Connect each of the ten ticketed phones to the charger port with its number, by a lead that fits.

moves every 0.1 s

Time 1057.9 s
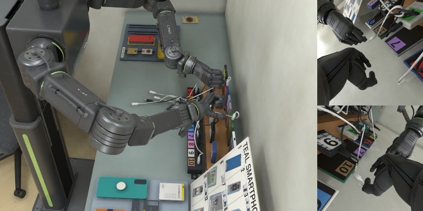C544 R560724475595530496504500600011t515523590i514556591m505536562r492534555l482533550e474671406 L562716506598514513487500599006t514474590i515447592m505463562r491466555l482468550e498684592

hold
L499499501
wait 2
R507502499500500499500
R516505498500500497500
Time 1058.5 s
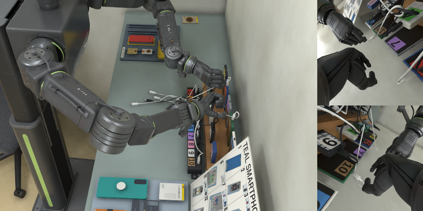C544 R560724475595530496504500600011t515523590i514556591m505536562r492534555l482533550e474671406 L562716506598514513487500599006t514474590i515447592m505463562r491466555l482468550e498684592

R523507497500500496500
R523507496
R516505497500500498500
hold
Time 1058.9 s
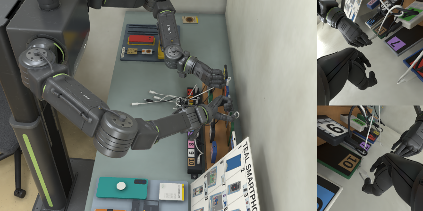C544 R568726474596526496504500600011t515523590i514556591m505536562r492534555l482533550e475678409 L562716506598514513487500599006t514474590i515447592m505463562r491466555l482468550e498684592

R501500500500500499500
hold
hold
hold
Rt500505500i501495500
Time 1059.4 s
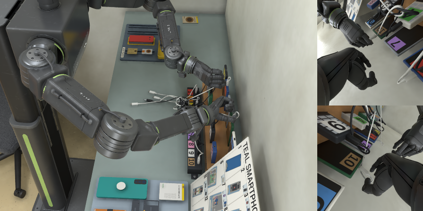C544 R568726474597526496504500600011t515523590i514556591m505536562r492534555l482533550e475679409 L562716506598514513487500599006t514474590i515447592m505463562r491466555l482468550e498684592

hold
hold
Ri500495500
R499499500i500495500
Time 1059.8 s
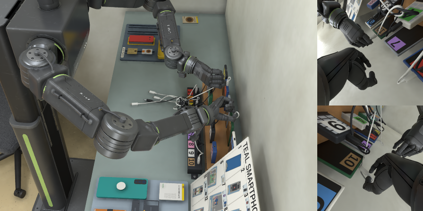C544 R568726474597526496504500600003t515528590i515550591m505536562r492534555l482533550e475679409 L562716506598514513487500599006t514474590i515447592m505463562r491466555l482468550e498684592

Rt500501500i500495500
Rt500503500i501495500
Rt500504500i501495500
Rt500504500
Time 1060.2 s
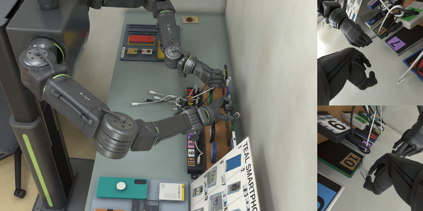C544 R568726473597526496504500600000t515529591i516546592m505536562r492534555l482533550e475679409 L562716506598514513487500599006t514474590i515447592m505463562r491466555l482468550e498684592

Rt500502498i500497498
Rt501505497i501495496m500500498r500500499l500500499
Rr500500498l501500498
R498500502t500505498m500500497
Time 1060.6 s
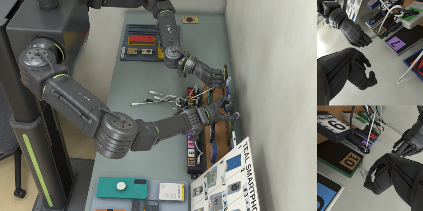C544 R568726473597526496504500600000t515531590i516544592m505536561r492534555l482533550e475679409 L562716506598514513487500599006t514474590i515447592m505463562r491466555l482468550e498684592

R497500503i501494497r500500498l501500498
R496501504t500506498m500500497r500500498l500500498
R496501504t501506497i501493496r500500498l500500498
R496501504t501507497i501492496m500500498r500500498l500500498
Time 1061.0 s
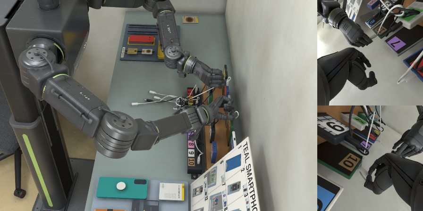C544 R568726474597525496504500600000t514532590i517544592m505536558r492534552l482533547e475678409 L562716506598514513487500599006t514474590i515447592m505463562r491466555l482468550e498684592

R497502503
Rt501508496i501491494m500500498r500500498l500501498
Rt502509495i501490493
hold
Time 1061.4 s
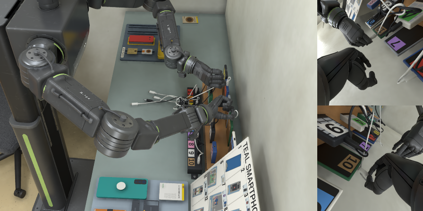C544 R568726475597525496505500600000t513532590i516544592m505536555r492534550l482534545e476678409 L562716506598514513487500599006t514474590i515447592m505463562r491466555l482468550e498684592

Rt502510495i502489493m500501498r500501498l500501499
hold
hold
R498503500t503513493i503487491r499501500
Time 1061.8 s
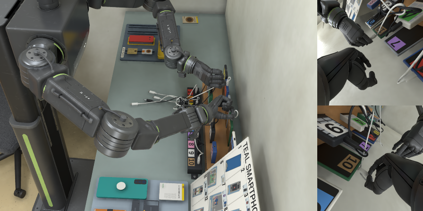C544 R567726475597525496504500600000t514532590i516544592m505537554r492535548l482535544e476678409 L562716506598514513487500599006t514474590i515447592m505463562r491466555l482468550e498684592

R497505500i503486490m500500501l500500501
R497506500t503514492m500500502r500500501
R497507499t503515491i503485489l500499501
R497509499t504515491r500500501
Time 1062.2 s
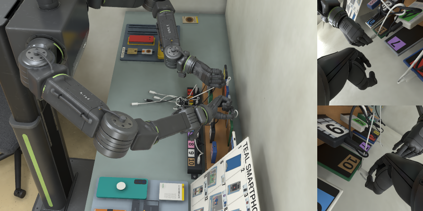C544 R567727475597525496505500600000t513532590i516544592m505537555r492535549l482534545e475679409 L561715506598514513487500599006t514474590i515447592m505463562r491466555l482468550e498684592

R498510498t504516490i504484487
R498510498
Rt504517489i504483486
hold
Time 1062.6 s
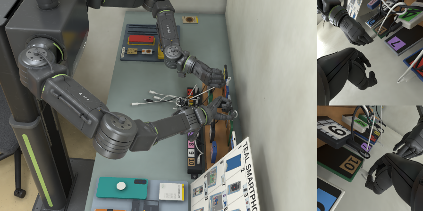C544 R567727475597525496504500600000t513533590i516544593m505537556r492535550l482534545e475680409 L561715506598514513487500599006t514474590i515447592m505463562r491466555l482468550e498684592

Rt505518488i505482485
hold
Rt505519487i505481484
R499506499
R499503500t505520486i505480483
R499500500
R499498501t505521485i505479482m500500499r500500499l500501499
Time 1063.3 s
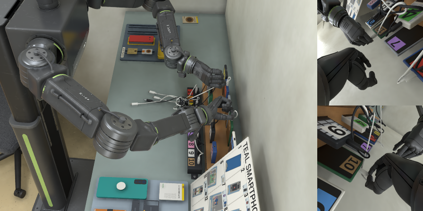C544 R567727475597526496504500600000t513533590i516544593m505537556r492535550l482534545e475680409 L562716506598514512487500599006t514474590i515447592m505463562r491466555l482468550e498684592

R498497501t506521484i506479481
R498497501t506522483i506478480
hold
R498499501t505522484i506479481m500500499r500501499
Rt504519486i505481483r500501500
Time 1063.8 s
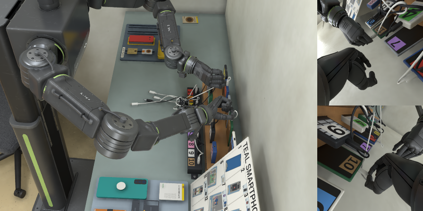C544 R567727475597526496504500600000t514533591i516544593m505537554r492535548l481535544e475679409 L562716506598514512487500599006t514474590i515447592m505463562r491466555l482468550e498684592

Rt502509494i502492492m500499502r500500502l500500501
Rt501496499i499506498m500500504r500499503l501498503
Rt501490500i499512499m500500507r500498506l501498505
Rt501489501i498513500m500500505
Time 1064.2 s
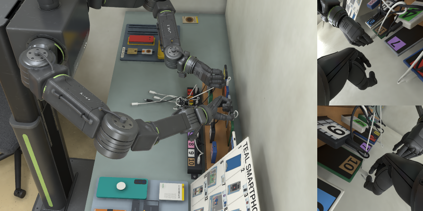C544 R567727475597525496504500600004t514527590i515551591m505537559r492534553l482533548e475679409 L562716506598514513487500599006t514474590i515447592m505463562r491466555l482468550e498684592

Rt500492501i499509501m500500504r500499504l500500503
Rt500498500i500502500m500500502
Rr500500501
R496499500i500499500m500500501
R490497501
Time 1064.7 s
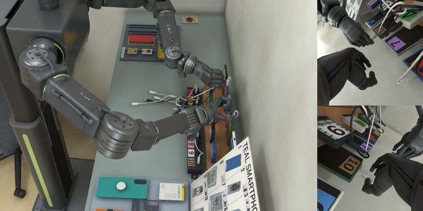C544 R567727475597526496504500600011t514523590i515556591m505537562r492534555l482533550e475679409 L562716506598514513487500599006t514474590i515447592m505463562r491466555l482468550e498684592

R482495501
R474493502
R475492501
R482495501
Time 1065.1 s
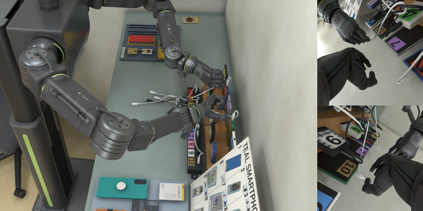C544 R561726475597526496504500600011t514523590i514556591m505537562r492534556l482533550e473676406 L562716506598514512487500599006t514474590i515447592m505463562r491466555l482468550e498684592

hold
hold
hold
hold
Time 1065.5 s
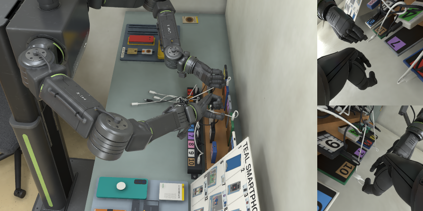C544 R559725475597526496504500600011t514523590i514556591m505537562r492534556l482533550e472675405 L562716506598514513487500599006t514474590i515447592m505463562r491466555l482468550e498684592

R492494507500500505500e505485503 L490497507e498496507
R484489513500499510500e507470505 L480494515e495494515
R476487521500499516500 L470491526e489492528
R470491526500499520500 L465491535e483494536
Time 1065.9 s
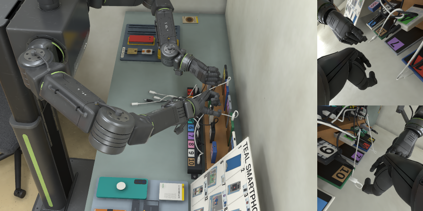C544 R555723478594534497504500600011t515523590i514556591m505537562r492534556l482533550e474668406 L557714509598514512488500599006t514474590i515447592m505463562r491466555l482468550e496683597

R467498528500499523500 L467494543e477495542
R466504529500499525500t500499500 L472500547e473497542
R466509528500500525500 L483506545
R466513528500500525500 L493509538
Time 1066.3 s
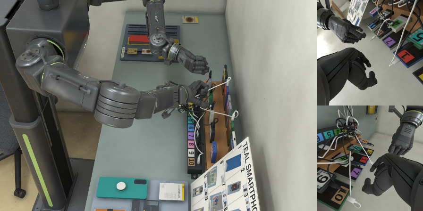C544 R544724487582557497503501600011t514523590i514556591m505537562r492534556l482533550e478653413 L548714523598514512488500599006t514474590i515447592m505463562r491466555l482468550e488681610

R466515527500500525500 L499508525
R466516527501499525500 L500505513500499500500
R466516528501499525500
R466516528501499525500
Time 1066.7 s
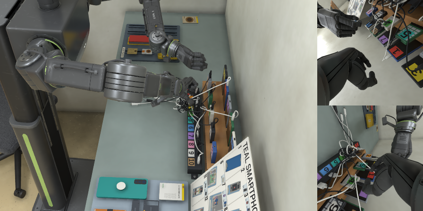C544 R532730497563578498502501600012t514522590i514556591m505537562r492534556l482533550e483645423 L548716530598514513487500599006t514474590i515447592m505463562r491466555l482468550e484682615

R467516528500499524500
R467517528500499524500
R467519528500499524500
R466521528501499525500
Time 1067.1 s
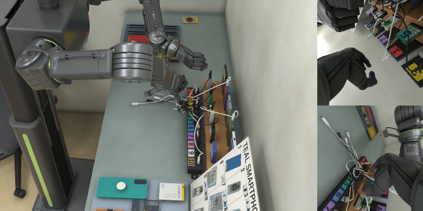C544 R521737506540592499500501600012t514522590i514556591m505537562r492534556l482533550e487641436 L548716530598514513487500599006t514474590i515447592m505463562r491466555l482468550e484682615

R467524528501500525500
R467525528501499525500i500501500
R467528528500499524500
R467530528500499524500
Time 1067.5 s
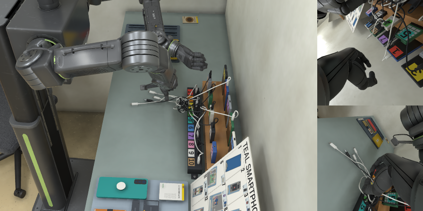C544 R509745515512599499499501600012t514522590i514557592m505537562r492534556l482533550e490643449 L548716530598514513487500599006t514474590i515447592m505463562r491466555l482468550e484682615

R467532528501500524500
R467534528501500524500e510536532
R467536528501499524500e509546527
R468538527501499524500e507553523
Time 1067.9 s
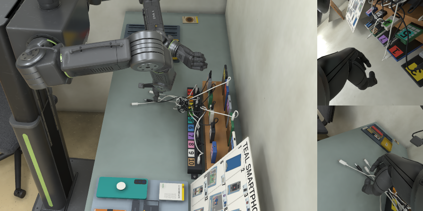C544 R498756525485599499499501600012t514522590i514557592m505537562r492534556l482533550e494653460 L548716530598514513487500599006t514474590i515447592m505463562r491466555l482468550e484682615

R471535524501499521500e504550517
R476530519500500517500e501545514
R483519512500500511500
hold
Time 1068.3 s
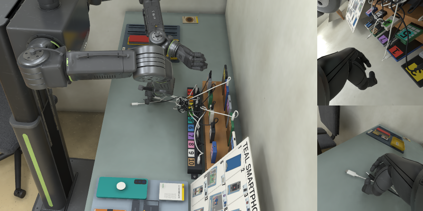C544 R490766531465594499498500600012t514522590i514557592m505537562r492534556l482533550e495668466 L548716530598514513487500599006t514474590i515447592m505463562r491466555l482468550e484682615

hold
hold
hold
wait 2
R500500498 L499499498
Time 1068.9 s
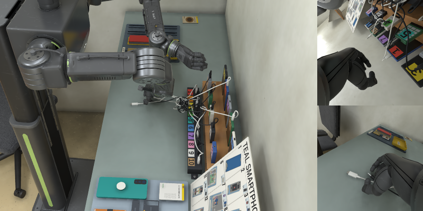C544 R488767532462593499498500600012t514522590i514557592m505537562r492534556l482533550e494669466 L548716530598514513487500599006t514474590i515447592m505463562r491466555l482468550e484682615

hold
hold
hold
hold
R489501499500498500500
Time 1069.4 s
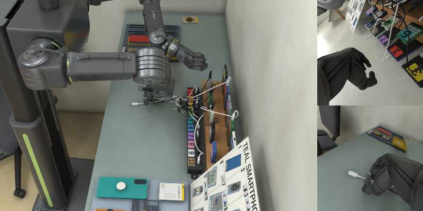C544 R489768532463593499498500600012t514522590i514557592m505537562r492534556l482533550e494670466 L548716530598514513487500599006t514474590i515447592m505463562r491466555l482468550e484682615

R479503498500495500500t500503499i500497499m500500499r500500499e500506498
R472508498500494500500t500501500i500498500m499500500r500501500e500512497
R474512498500494500500t500502499i500498499m500500499e499516494
R482515498t500500501i500500501m500500501r500500501
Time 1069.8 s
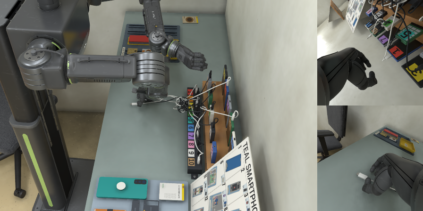C544 R481770531463593497491500600009t515524590i515555591m505537562r492534555l482533550e494672465 L548716530598514513487500599006t514474590i515447592m505463562r491466555l482468550e484682615

R491515499
R496514499
R498510499
R499506499e499509497
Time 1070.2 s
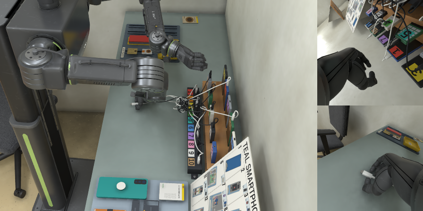C544 R479775531462593496490500600010t515524591i515555592m505537563r492534556l482533550e494677464 L548716530598514513487500599006t514474590i515447592m505463562r491466555l482468550e484682615

L498499499
hold
Rt500502500i500497500
R499501499t500504500i500495500
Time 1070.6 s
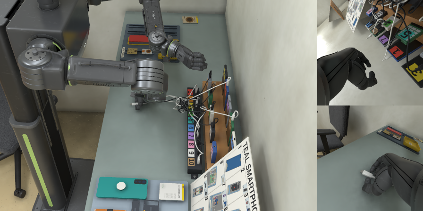C544 R479775531462593496490500600010t515524590i515555591m505537563r492534556l482533550e494678464 L547716530598514513487500599006t514474590i515447592m505463562r491466555l482468550e484682615

hold
Ri500496500
Rt499502500i500496500
Ri500496500
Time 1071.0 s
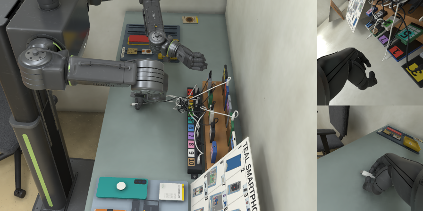C544 R479775531462593496490500600003t515527590i515550591m505537563r492534556l482533550e494678464 L547716530598514513487500599006t514474590i515447592m505463562r491466555l482468550e484682615

Rt499502500i500496500
Rt499499500i500499500
Rt500501499i501498499m500500499r500500498
Rt500503498i501496498m500500497l501500498
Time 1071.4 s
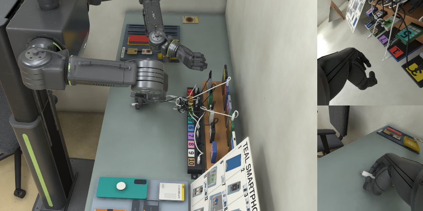C544 R479775531462593496490500600002t515528590i516548591m505537562r492534555l482533550e494678464 L547716530598514513487500599006t514474590i515447592m505463562r491466555l482468550e484682615

Rr500500497
Rt500505499m500500497
Ri500496499m500500497r500500498l500500498
Rr500500498
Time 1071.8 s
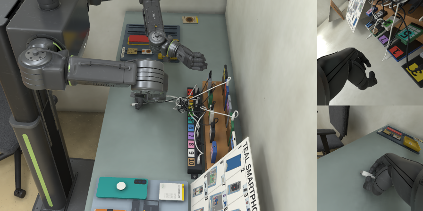C544 R479775531462593496490500600002t515528590i516548591m505537558r492534553l482533547e494678464 L547716530598514513487500599006t514474590i515447592m505463562r491466555l482468550e484682615

Rm500500497r500500498l500500498
hold
Rm500500497r500500498l500501498
hold
R499499499t501508497i501493496r500501498l500501498
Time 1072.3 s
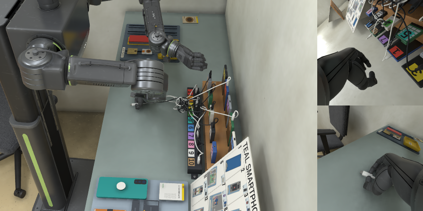C544 R479775531462593496490500600002t515528590i515548591m505537555r492534550l482534545e494678464 L547716530598514513487500599006t514474590i515447592m505463562r491466555l482468550e484682615

R498496497t501512494i502489493m500501499
R496492495500501500500t502513494i503488493m500501499r500501498l500501499
R494486492500502500500t501509496i502491495m500501499l500501499e501492485
R490483487t500505498i500494497m500500499e501490478
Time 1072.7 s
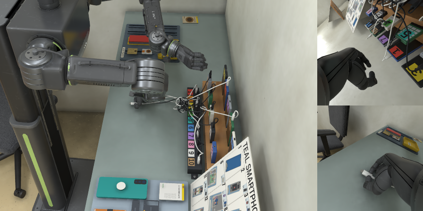C544 R479773530462593496491500600001t515529590i515548591m505538554r492535548l482535543e494676462 L548716530598514513487500599006t514474590i515447592m505463562r491466555l482468550e484682615

R488483480500500500500m500500499r499501499
R483486468500497500500t500506497i500493496
R479488456500494500500t501508497i501492496
R478491449500491500500t501509496i502491495r500501499
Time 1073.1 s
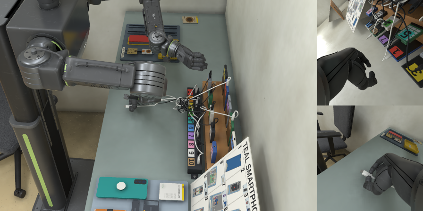C544 R473768519463593496489500599001t515529590i515548592m505538553r491535547l482535543e494672453 L548716530598514513487500599006t514474590i515447592m505463562r491466555l482468550e484682615

R479493449500489500500t501511495i502489494e494493459
R481494451500487501500t501512494i502488493e492499460
R484496451500484501500t502513493i502487492
R486497453500483501500i500487491
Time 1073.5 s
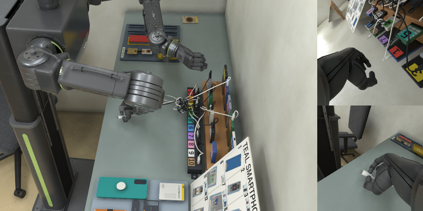C544 R468766505464593492477500597001t515529590i517547592m505538553r491536547l482535543e492670440 L547716530598514513487500599006t514474590i515447592m505463562r491466555l482468550e484682615

R489498459500484500500i501487491
R492499470500488500500e494500483
hold
Rt501509495i502491494
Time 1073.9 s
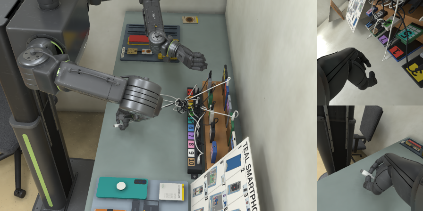C544 R466766494465593487462499593001t516529591i516547592m505538553r491536547l482535543e490669433 L547716530598514513487500599006t514474590i515447592m505463562r491466555l482468550e484682615

R499500498499499500500t501506497i501494497
R499500499t500506497i499494496
Rt501506497i497494496
hold
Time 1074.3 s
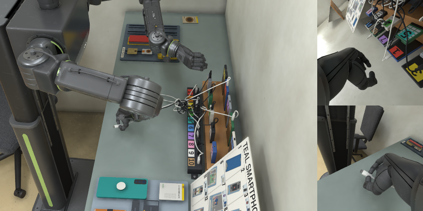C544 R466766493465593486462500592002t515529591i516547592m505538553r491536547l482535543e490669433 L547716530598514513487500599006t514474590i515447592m505463562r491466555l482468550e484682615

hold
hold
hold
R499499493500498500500e497502492
R498499485500496500500e493505483
